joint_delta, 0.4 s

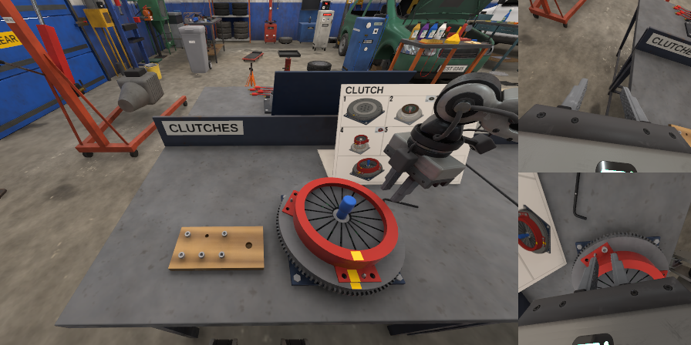R joints 91 70 -88 115 -88 93 126, 386 -304 126, 0 0 -100, -99 -17 0, 24. L joints 111 123 -91 120 -93 60 2, 344 531 227, 76 6 -64, 8 -100 0, 60. Torso joints 422. Base. Head 0 44. Camera 122 0 439, 72 0 -69, 0 -100 0

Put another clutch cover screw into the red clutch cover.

R533373546566559546501504 L500499502500501502501500 B500500500 E500500
